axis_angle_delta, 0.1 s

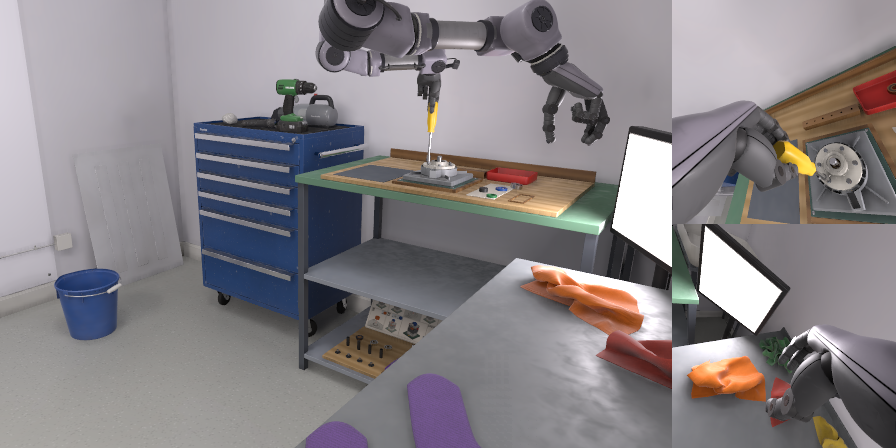R 380 -401 1121, 0 0 -100, 98 -17 0, 53, tips 15 13 124, 24 81 125, 5 81 126, -11 40 66, -27 38 59. L 385 409 1110, -1 5 -100, -38 -93 -4, 19, tips 16 -28 124, 22 -63 126, 5 -60 125, -12 -43 56, -28 -40 51. Base. Camera -215 -1330 1243, 15 95 -29, 99 -15 1

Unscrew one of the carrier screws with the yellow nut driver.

right position: 0.0 0.0 0.0; rotation: -0.78 -0.55 -0.32 0.1; gripper: 5.3; thumb: 0.1 -0.1 0.0; index: 0.0 0.0 0.0; middle: 0.0 0.0 0.0; ring: 0.0 0.0 0.0; little: 0.0 0.0 0.0
left position: 0.1 0.0 0.1; rotation: 0.00 -0.02 -1.00 30.7; gripper: 0.4; thumb: 0.5 -3.7 -1.6; index: -0.2 2.7 -1.2; middle: 0.0 1.5 -0.8; ring: 0.0 0.0 0.0; little: 0.0 0.0 0.0
base: 0.0 0.0 0.0
